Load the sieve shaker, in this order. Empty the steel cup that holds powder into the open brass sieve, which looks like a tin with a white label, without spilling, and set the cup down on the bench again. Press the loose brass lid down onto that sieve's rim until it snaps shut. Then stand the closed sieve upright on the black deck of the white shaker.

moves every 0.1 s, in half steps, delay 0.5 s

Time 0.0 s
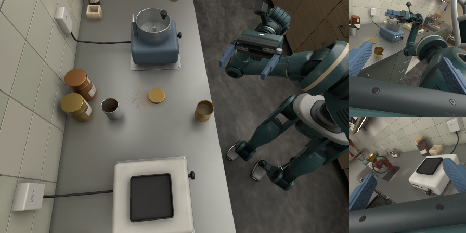C566 R549602331441506419425535557110e579673389 L652587250439507579579491561110e716652209

hold
R488508500502502500500
R470518501506506497500
R446532503510508496500
R424544505511512496500
R412554505513514494500
R408556506515516493500
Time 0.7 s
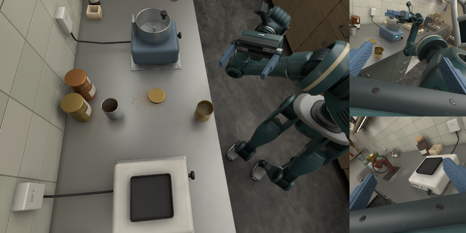C566 R549603331441506419426535557110e579673389 L652587250439507579579491561110e716652209

R408554506515516495500
R408554506515516495500
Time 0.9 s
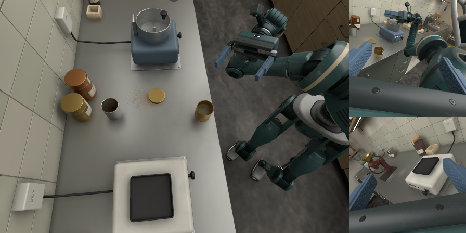C566 R543606331439510422428534561110e581674389 L652587250439506579579491561110e716652209

R408556506515516495500
R406556506515518493500
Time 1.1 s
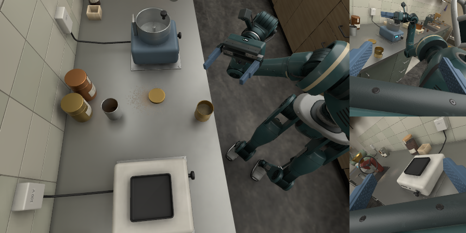C566 R533612331435515426432532566110e583675390 L652587250439507579579491561110e716652209

R406556508515518493500
R406554508515516495500
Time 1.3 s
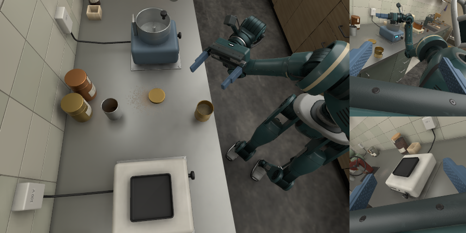C566 R526617332432520429436530570110e583675390 L652587250439507579579491561110e716652209

R408554508515516495500
R408554506515518495500
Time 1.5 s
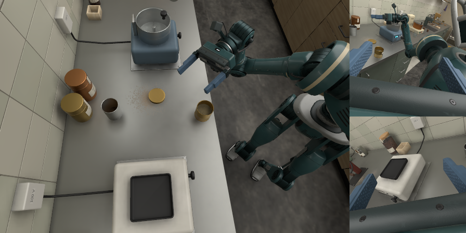C566 R516623333429525434440527575110e583675391 L652587250439507579579491561110e716652209

R408552506515518495500
R406552508515516493500
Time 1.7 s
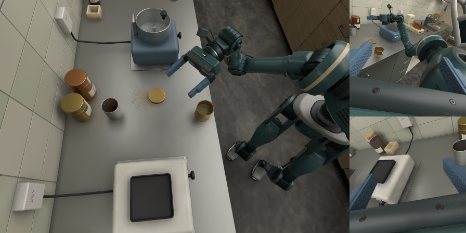C566 R505629333426531441446524581110e582673392 L652587250439507579579491561110e716652209

R406552508515516493500
R408554506515516495500
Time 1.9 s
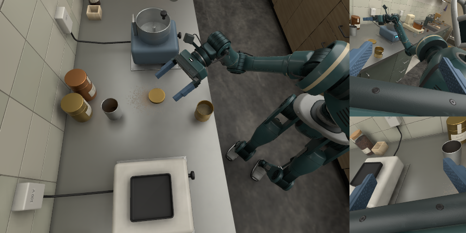C566 R493636334423537448452519586110e579670392 L652587250439507579578491561110e716652209

R412550507513516496500
R418544508511516496500
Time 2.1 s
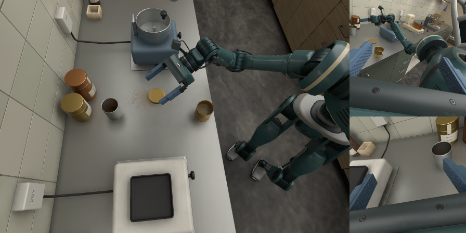C566 R483642335420541456458515590110e576667392 L652587250439507579578491561110e716652209

R430536506511512496500
R444530504510510498500
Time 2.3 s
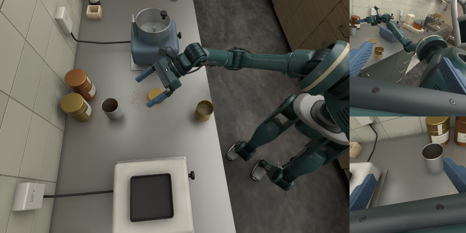C566 R476647336420545461462512592110e574664391 L652587250439507579578491561110e716652209

R464518502506506499500
hold
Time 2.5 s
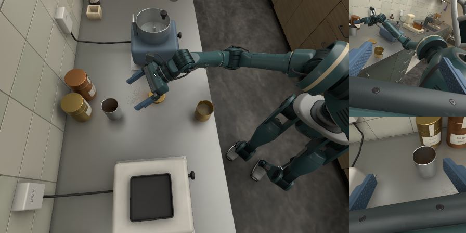C566 R466653336418549468468507594110e570660389 L652587250439507579578491561110e716652209

hold
hold
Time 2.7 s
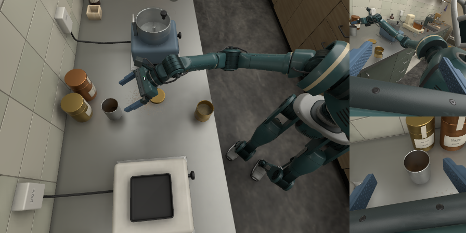C566 R456659338418552476474502596110e564656382 L652587250439507579578491561110e716652209

R498498500
R496504501500502500490
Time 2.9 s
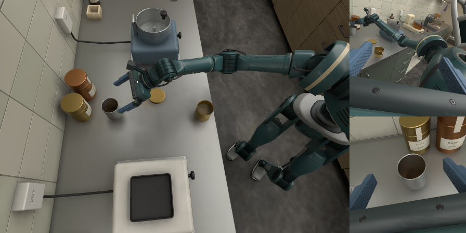C566 R452661338418553479476500597110e563655380 L652587250439507579578491561110e716652209

R487522496
R475544494
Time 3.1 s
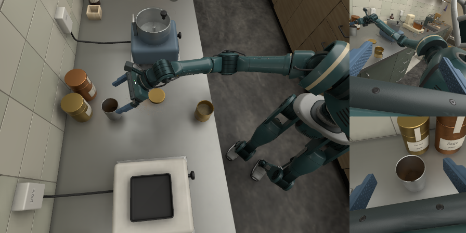C566 R451662338418553480476500597110e562655378 L652587250439507579578491561110e716652209

R462566490
R457576489498500500484
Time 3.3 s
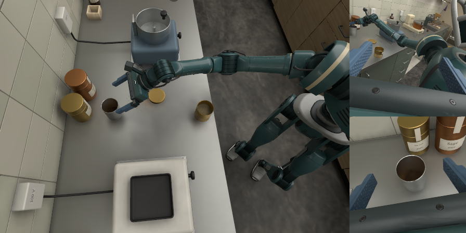C566 R452661338418553480476500597110e562655378 L652587250439507579579491561110e716652209

R461570488
R468556491
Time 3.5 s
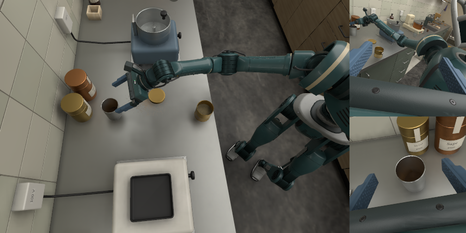C566 R451662338418553480477500597101e562655378 L652587250439507579579491561110e716652209

R477538496500500502500
R485524497
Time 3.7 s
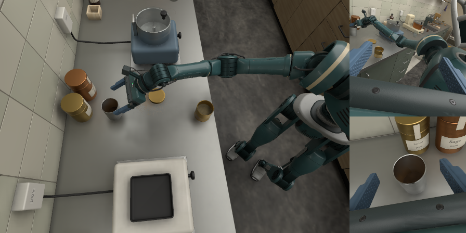C566 R448668337418553481477500597100e561655375 L652587250439506579579491561110e716652209

R494512499
hold
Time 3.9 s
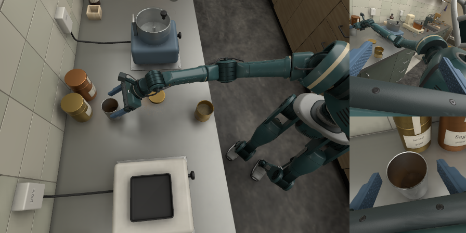C566 R443676336418553480477500597087e560656370 L652587250439507579579491561110e716652209

R500500500
R500498500500500500460
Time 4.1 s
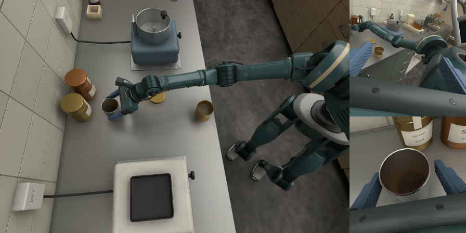C566 R440682336418553480477500597084e559655364 L652587250439507579579491561110e716652209

R500500500500500500460
R500502500500500500460
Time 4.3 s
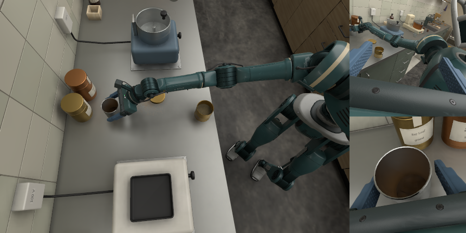C566 R439684335417553480477500597084e558654361 L652587250439507579579491561110e716652209

R500502500500500500460
R500502500500500500490
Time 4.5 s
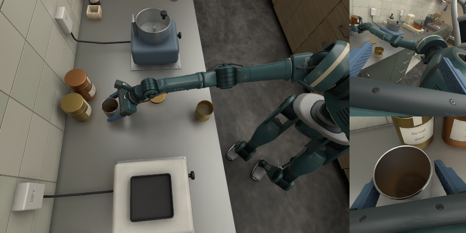C566 R439684335417553480477500597084e558654361 L652587250439507579579491561110e716652209

R500502500500500500490
R500502500500500500490
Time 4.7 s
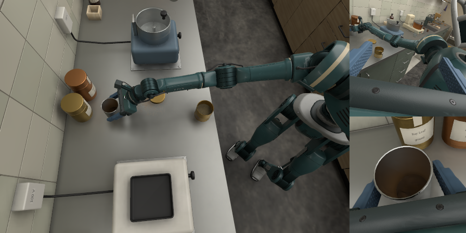C566 R439684335417553480477500597074e558654361 L652587250439507579579491561110e716652209

hold
hold
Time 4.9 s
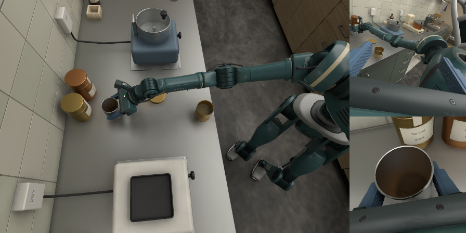C566 R439684335417553480477500597066e558654361 L652587250439506579579491561110e716652209

hold
hold
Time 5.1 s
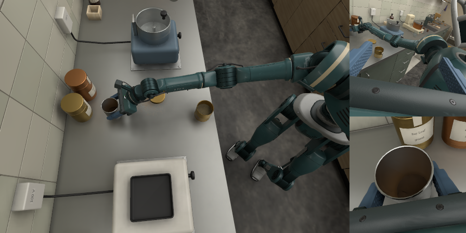C566 R439684335417553480477500597066e558654361 L652587250439506579579491561110e716652209

R506484501502498500500
R519466505504494501500
R544460510511486504500
R569470514517478505500
R582482514519474507500e541514608
R586488513520474509500e545502604
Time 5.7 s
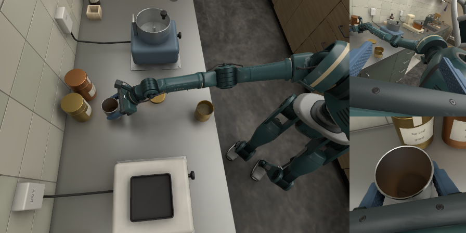C566 R439684335417553480477500597066e558654361 L652587250439506579579491561110e716652209

R588490513522472508500e549498593
R588488513521472506500e549494583
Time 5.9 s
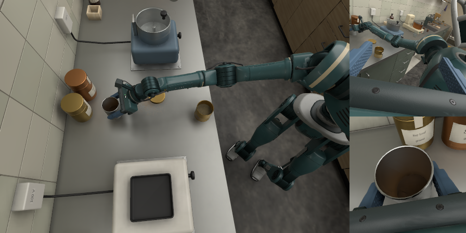C566 R440681336418553480475498597066e559655365 L652587250439507579579491561110e716652209

R588486515522472508500e551498572
R590488515522472508500
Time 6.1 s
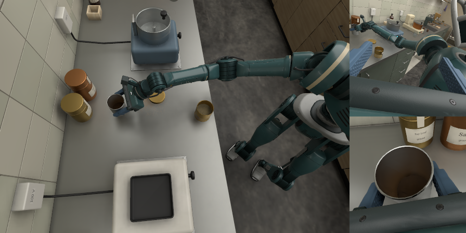C566 R448678337418553477468492594066e562657376 L652587250439506579579491561110e716652209

R590488515522472508500e559520549
R588488515522472508500e561526538
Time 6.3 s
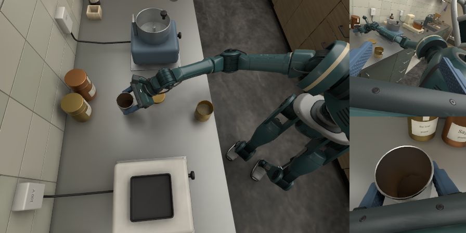C566 R457676339419552473460484590066e567658387 L652587250439506579579491561110e716652209

R588488517522472508500
R588488517522472508500
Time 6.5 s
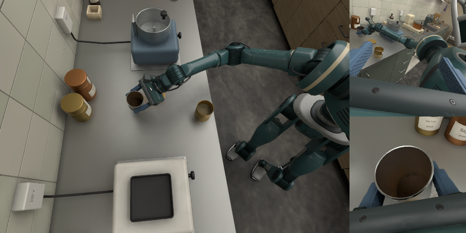C566 R468675340421552468449473582066e576658400 L652587250439506579579491561110e716652209

R588488517522472508500
R588488515522472508500
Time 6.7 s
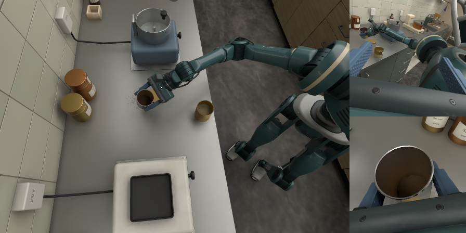C566 R478674341423553464442465574066e582660405 L652587250439506579579491561110e716652209

R586490515522472508500
R580490514522472508500
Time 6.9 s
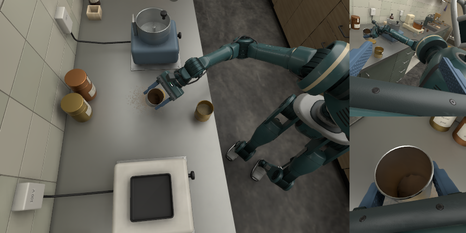C566 R488672343425553461436458565066e589662409 L652587250439506579579491561110e716652209

R569492510522472508500
R556492504522472508500
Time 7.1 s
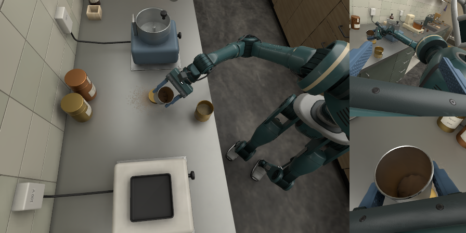C566 R497671345428554458432451554066e596663413 L652587250439506579579491561110e716652209

R539494501522472508500e516492511
R526494497522472508500e502502502
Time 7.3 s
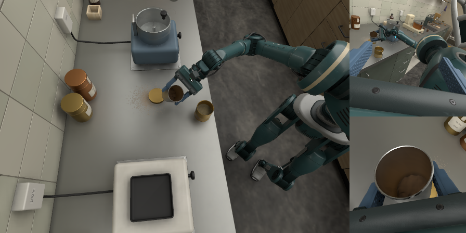C566 R504670346430556456429447546066e599663414 L652587250439506579579491561110e716652209

R515496493522472508500e491498497
R507496491522474508500
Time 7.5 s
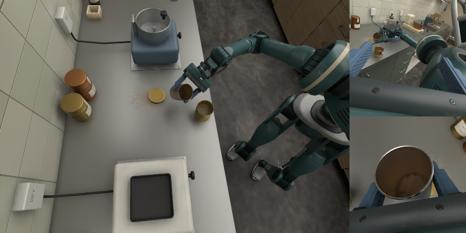C566 R513669347433557453427441534066e605663417 L652587250439506579579491561110e716652209

R500498490519478507500
R501500492515482505500e483494497
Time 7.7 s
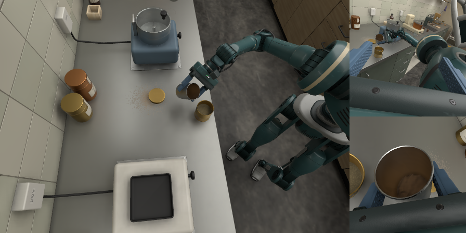C566 R519669348436559451426437521066e609662420 L652587250439506579579491561110e716652209

R501498496509488505500e491504493
hold
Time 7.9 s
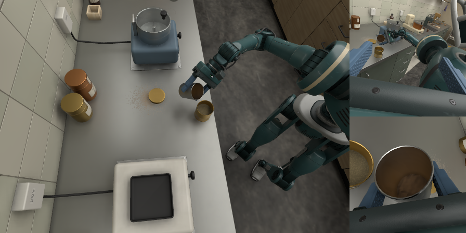C566 R523668347440562450426432505066e609662420 L652587250439507579579491561110e716652209

R500500500
hold
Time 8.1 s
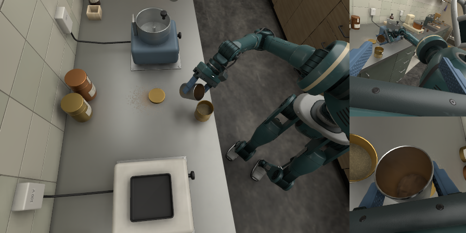C566 R523668346442564449428431495066e608660420 L652587250439507579579491561110e716652209

hold
hold
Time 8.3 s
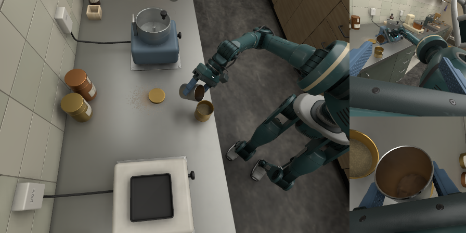C566 R523668345444566449430430486066e606659420 L652587250439506579579491561110e716652209

R499496496505494505500
R500496490512486512500
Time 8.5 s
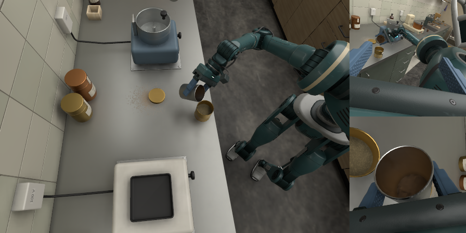C566 R523667345445566449431430484066e606660419 L652587250439507579579491561110e716652209

R502494486517482517500
R501494484518480521500
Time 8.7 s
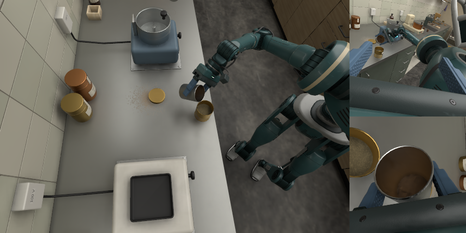C566 R523668345445566449431429484066e606660419 L652587250439507579579491561110e716652209

R501494484518478523500e493510493
R500494486519476525500e494516489
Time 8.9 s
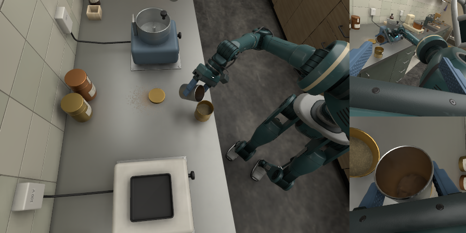C566 R523668345445566449431429484066e606660419 L652587250439507579579491561110e716652209

R500492486519478525500e497506494
R500492488519478525500
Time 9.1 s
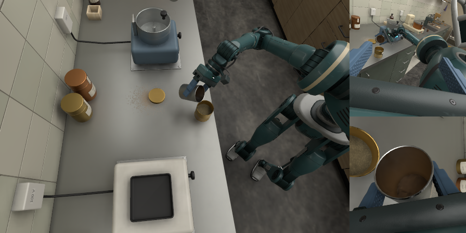C566 R523667344445566449435428477066e605659420 L652587250439507579579491561110e716652209

R502494487517480526500
R504498489517480527500
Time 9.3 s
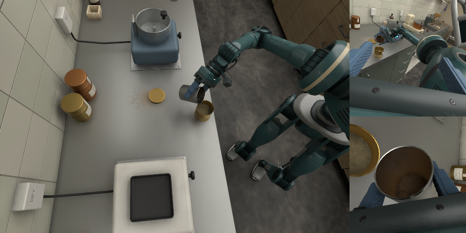C566 R523667342443565449442425468066e604658420 L652587250439507579579491561110e716652209

R506498489515482530500
R507496491515482530500
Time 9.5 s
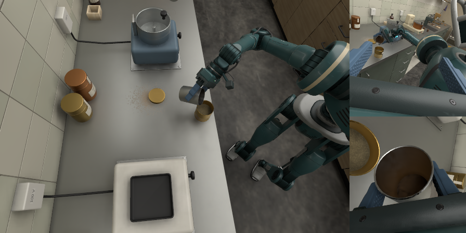C566 R523666341442563449453423458066e604660419 L652587250439507579579491561110e716652209

R507494491515482530500e519522495
R507496493513484530500e525532492
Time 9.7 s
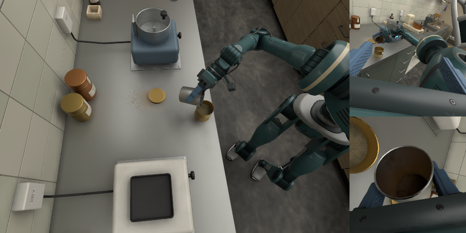C566 R523665339440562449464422449066e603659419 L652587250439507579579491561110e716652209

R507496493511488530500
R509496494509490529500
